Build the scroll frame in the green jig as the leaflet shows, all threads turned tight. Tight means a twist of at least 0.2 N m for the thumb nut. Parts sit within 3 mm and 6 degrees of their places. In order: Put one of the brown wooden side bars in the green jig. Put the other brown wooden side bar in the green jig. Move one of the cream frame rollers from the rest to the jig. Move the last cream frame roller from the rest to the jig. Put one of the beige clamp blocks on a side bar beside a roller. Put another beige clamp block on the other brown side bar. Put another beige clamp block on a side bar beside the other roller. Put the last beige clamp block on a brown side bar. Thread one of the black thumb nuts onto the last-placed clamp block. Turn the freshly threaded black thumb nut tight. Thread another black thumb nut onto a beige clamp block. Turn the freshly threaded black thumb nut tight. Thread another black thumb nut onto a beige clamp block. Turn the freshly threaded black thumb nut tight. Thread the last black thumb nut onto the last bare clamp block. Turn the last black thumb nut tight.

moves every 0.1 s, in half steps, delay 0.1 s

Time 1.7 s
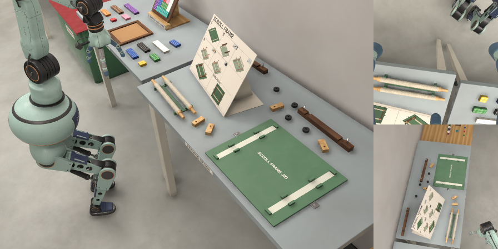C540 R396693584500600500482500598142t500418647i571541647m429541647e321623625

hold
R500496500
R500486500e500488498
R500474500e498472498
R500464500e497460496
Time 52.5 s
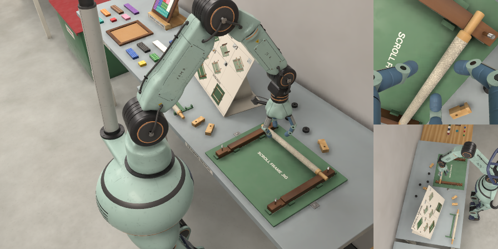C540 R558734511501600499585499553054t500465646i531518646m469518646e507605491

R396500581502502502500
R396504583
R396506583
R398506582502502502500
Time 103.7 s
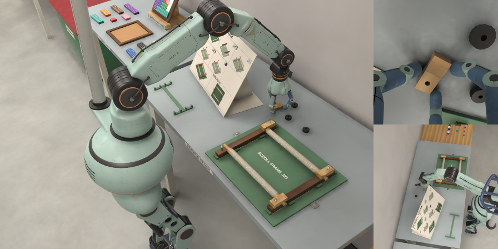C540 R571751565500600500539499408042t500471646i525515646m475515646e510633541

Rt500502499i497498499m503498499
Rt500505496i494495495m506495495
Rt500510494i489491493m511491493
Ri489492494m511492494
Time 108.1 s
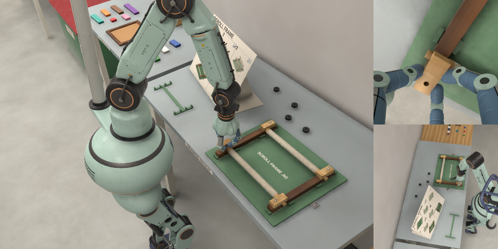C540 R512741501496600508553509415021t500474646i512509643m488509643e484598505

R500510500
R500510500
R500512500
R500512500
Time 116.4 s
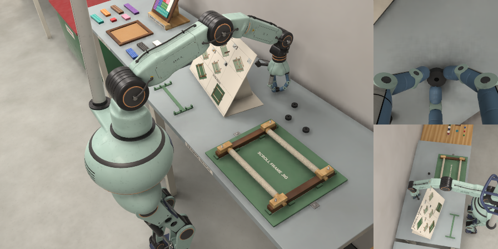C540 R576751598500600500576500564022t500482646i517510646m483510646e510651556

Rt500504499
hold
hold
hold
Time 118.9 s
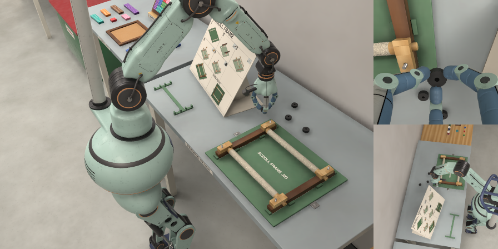C540 R551734541500600500500500600021t500483647i517510647m483510646e496610528

R407476415500444502500
R410480413500446502500
R414482414498452502500
R412488413498454502500
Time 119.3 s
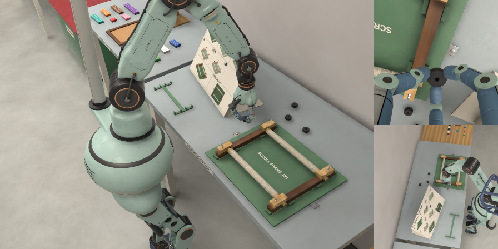C540 R531729523500600501461500592021t500483647i517510647m484510646e483598519

R415494418500460502500
R426504426500468502500
R438516438498478502500
R458528460498488502500
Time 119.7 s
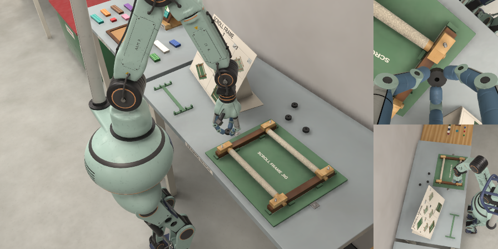C540 R514729506500600501438499578021t500483647i517510647m484510646e472591512

R476534477t500505498i494496497m505498498
R492524490t500504498m504499499
Ri495496498
R500500500
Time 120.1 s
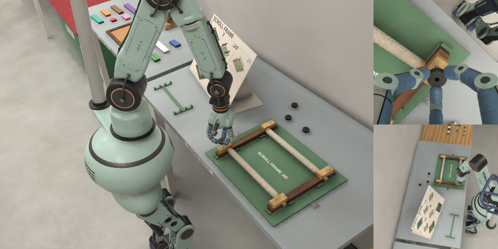C540 R509734501500600500435500576022t500483647i517510647m483510646e475593509

Rm504498498
R500500500
R500504500
R500510502
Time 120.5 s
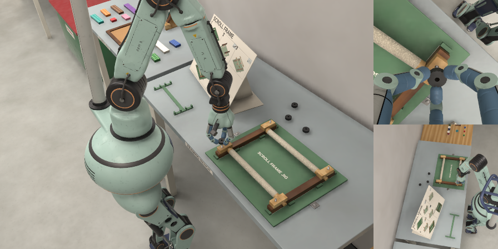C540 R509734501500600500435500576022t500483647i517510647m483511646e475593509

R500512502500500498500
R500510502
R500510500
R500510500i494497497
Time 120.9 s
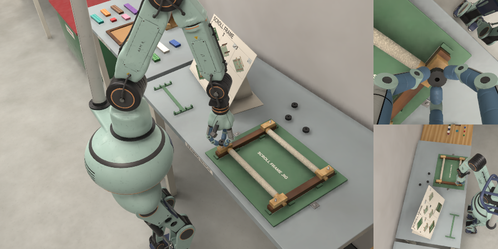C540 R509737502500600500435500576022t500483647i517510647m483511646e477594509

R500510500
R500510500
R500508500
hold
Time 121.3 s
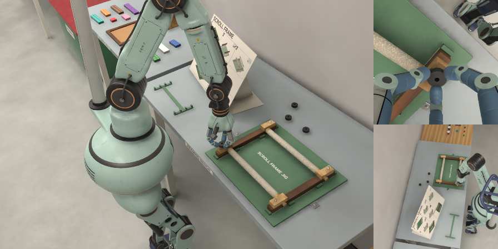C540 R509739502500600500435500576022t500483647i517511646m483510646e479595509

hold
R500502502500544500500i493495497m505497498
R500502502500588500500t500505498m506497498
R500502500500604500500i492496497
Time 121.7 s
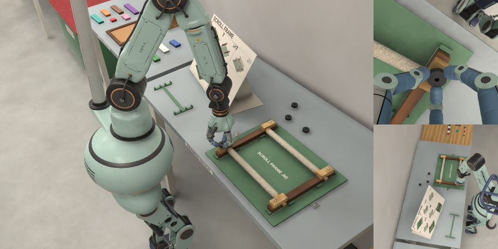C540 R509739502501600500453500588022t500482647i517510646m484510646e480595509

R500502500500606500500m504497498
R500502500502606500500
R502502500502606500500
R502502502500606500500
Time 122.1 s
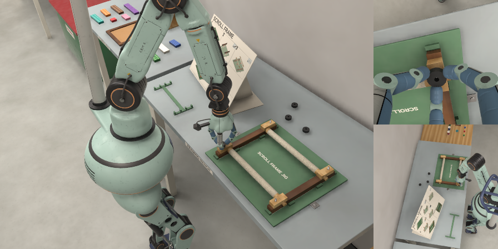C540 R509739502500600500528500596021t500482647i518510646m484510646e480595509

R502502502500608500500
R502502500500608500500
R502502500500606500500
R502502500500606500500
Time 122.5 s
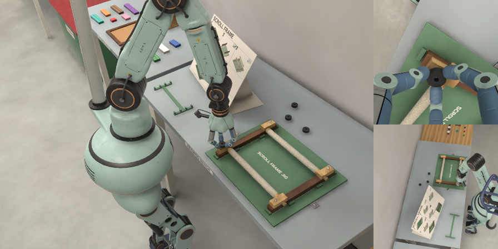C540 R509739502500600500588500548021t500482647i517509646m484510645e480595509

R502502500500606498500
R502502500500606498500i492498497m504496498
R502502500502606498500
R504502499502604500500
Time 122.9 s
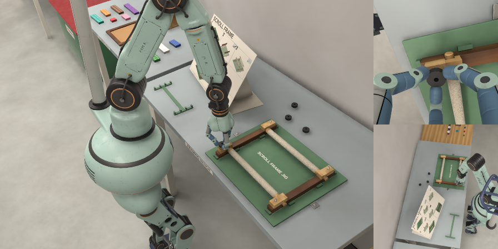C540 R509739502500600500596500472021t500482647i517510646m484509646e480595509

R502502498500606500500
R502502500500606500500
R502502500500608500500
R502502498500608500500
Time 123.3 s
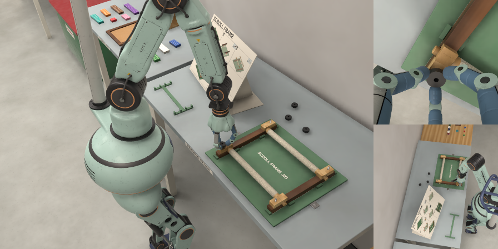C540 R509739502500600500548500412021t500482647i516510646m483509646e480595509

R502502498500604500500
R500502500500606498500
R500502500500608498500
R500502500500606500500
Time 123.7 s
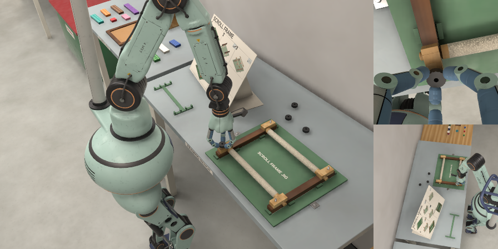C540 R509739502501600500473500404021t500482647i516510646m483509646e480595509

R500502498500606500500
R500502498500608500500
R500502500500606500500
R500502500500608500500t500507497i494496497m505498498
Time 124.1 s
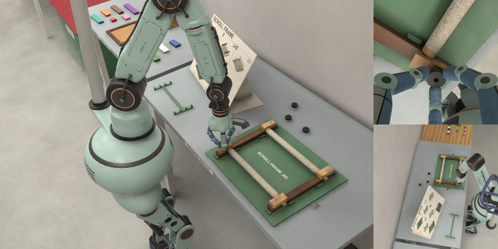C540 R509739502501600500413500451021t500482647i516510646m483509646e480595509

R500502500500600500500
R498502500500562500500
R498502500500524500500
hold
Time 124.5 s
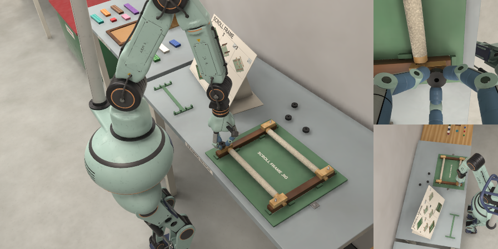C540 R509739502501600500400501506021t500483646i517510646m483510646e480595509

hold
Rt500503499i496498499m502498499
Rt500501500i500500501m501500500
Rt500498500i502501500m498501500
Rt500497500i502501500m498501500
Rm498501500
hold
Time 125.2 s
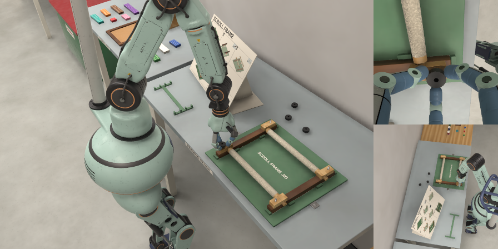C540 R509739502501600500400501506026t500480647i519511646m482511646e480595509

R500500500500478500500t500497500i501501500
R500500500500436500500t500496500i502501500m499501501
R500500500500406500500m498501501
R500500500500396500500
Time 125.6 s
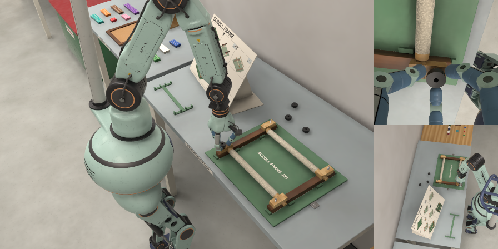C540 R509739502501600500403501476030t500476647i520512646m480512646e480596509

R500500500500396500500
R500500500500396500500
R500500500500396500500
R500500500500396500500
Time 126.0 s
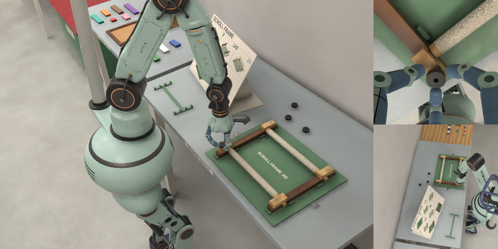C540 R509739502501600500448500415032t500475647i521512647m479512647e480596509

R500500500498398500500
R500500500498396500500
R500500500500396502500
R500500498500396502500
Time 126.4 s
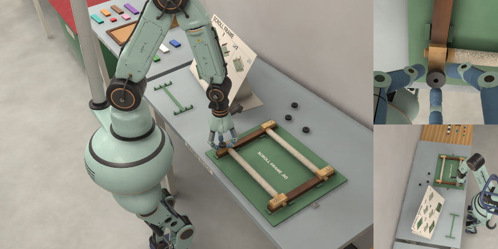C540 R509739502501600500523500403032t500475647i521512647m479512647e480596509

R500500498500398500500
R500500500500398500500
R500500502500396500500
R500502500500396500500
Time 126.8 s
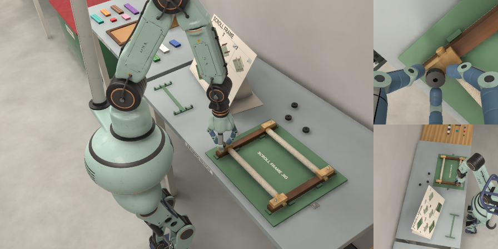C540 R509739502500600500584500446032t500475647i521512647m479512647e480596509

R500502500500396500500
R500500500500396500500
R500500500500396500500
R500500500498396500500
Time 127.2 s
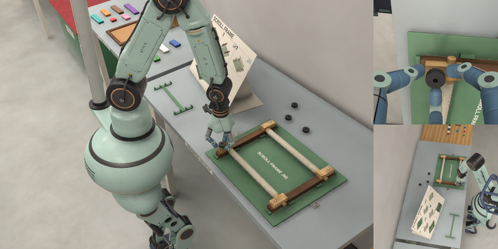C540 R509740502500600500598499520032t500475647i521512647m479512647e481596508

R500500500498396500500
R500500500500396500500
R500500500500394500500
R500500500500396500500
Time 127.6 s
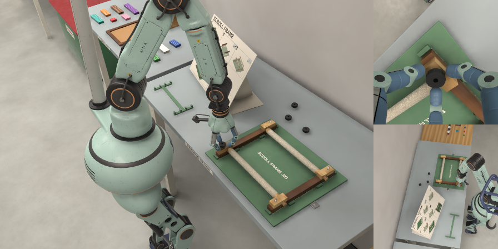C540 R509740502501600500556499583032t500475647i521512647m479512647e480596508

R500500500498396500500
R500502500498396500500
R500502500500396500500
R500500500500396500500
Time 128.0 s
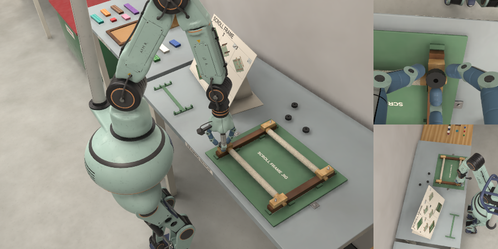C540 R509740502501600500482500598032t500475647i521512647m479512647e481596509

R500500500498396500500t500503499i497498499m503498499
R500500500498396500500t500507498i493496497m507495497
R500500500500418500500t500503499i497499499m503498499
R500500500500460500500t500499501i501501501m499501501
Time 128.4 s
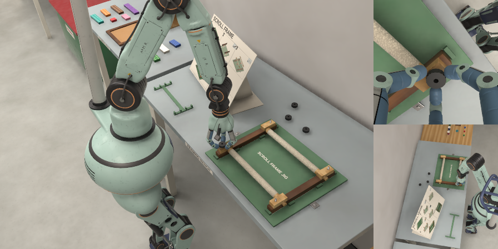C540 R509740502501600500419500559024t500479646i518510645m483510645e481596509

Rm497503502
Rt500498501i502501501
R500500500500500500500t500505500i497498500m503498500
Rt500503499i497498499m504497498
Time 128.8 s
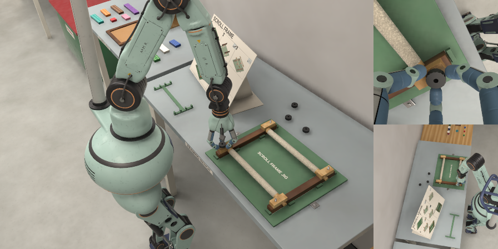C540 R509740502501600500414501551029t500477647i519512646m480512647e481596509

Rt500507497i492495497m509494496
Rt500502499i499499499m502499499
Rt500505498i494496498m506497498
Rt500509497i490494495m510494495
Rt500511496i487492494m513493494
hold
R500500500500526500500i487492493
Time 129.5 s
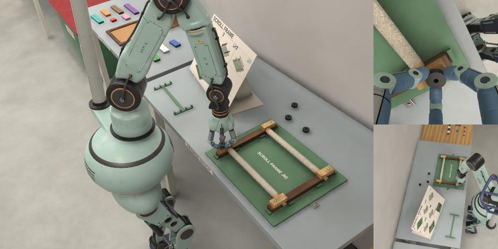C540 R509740502501600500414500551021t500482646i517510646m485509646e481596509

R500500500500570500500t500510495m512492493
R500500500500598500500t500511495i486492493
R500500500500610500500
R500500500502612500500
